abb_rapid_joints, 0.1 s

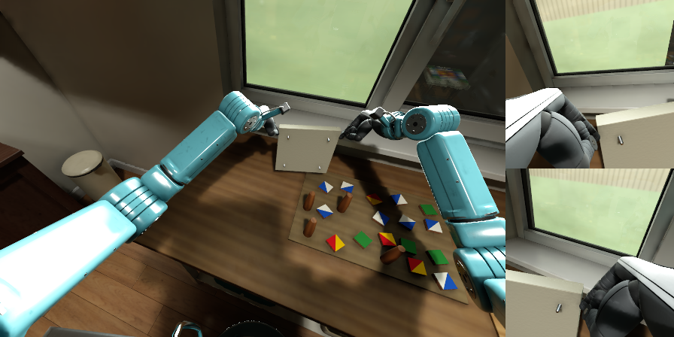R joints 46 28 -19 87 42 -68 40, 641 -224 991, 15 52 -84, 98 -22 4, 0, tips 21 44 80, 17 51 125, 6 43 74. L joints 58 5 -44 78 19 -68 70, 642 -20 990, 15 -52 -84, -97 -23 -4, 0, tips 21 -44 80, 17 -51 125, 6 -43 74. Torso joints 327. Base. Head 5 48. Camera 141 6 1381, 66 6 -74, 9 -100 0
T_ROB_R: MoveAbsJ [46.5,27.7,-18.7,86.7,42.1,-67.7,40.2], vmax, fine, tool0;
T_ROB_R: g_MoveTo 0.0;
T_ROB_R: Set_thumb [20.7,43.6,80.4];
T_ROB_R: Set_index [16.7,50.8,125.3];
T_ROB_R: Set_middle [6.3,43.4,74.3];
T_ROB_L: MoveAbsJ [58.0,4.9,-43.9,78.2,19.2,-67.5,69.7], vmax, fine, tool0;
T_ROB_L: g_MoveTo 0.0;
T_ROB_L: Set_thumb [20.9,-44.2,80.4];
T_ROB_L: Set_index [16.6,-50.9,125.3];
T_ROB_L: Set_middle [6.2,-43.3,74.3];
Set_torso [326.8];
Set_base [0.0,0.0,0.0];
Set_head [5.2,48.1];

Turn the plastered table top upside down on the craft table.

T_ROB_R: MoveAbsJ [46.5,27.1,-19.0,87.0,42.7,-67.5,40.2], vmax, fine, tool0;
T_ROB_R: Set_thumb [20.7,43.8,80.1];
T_ROB_R: Set_index [17.8,50.4,124.2];
T_ROB_R: Set_middle [5.5,43.7,74.8];
T_ROB_L: MoveAbsJ [58.0,4.2,-44.2,78.1,19.6,-66.8,69.7], vmax, fine, tool0;
T_ROB_L: Set_thumb [21.5,-44.7,80.7];
T_ROB_L: Set_index [16.8,-50.3,124.2];
T_ROB_L: Set_middle [6.2,-43.3,74.2];
Set_base [1.9,5.2,0.1];
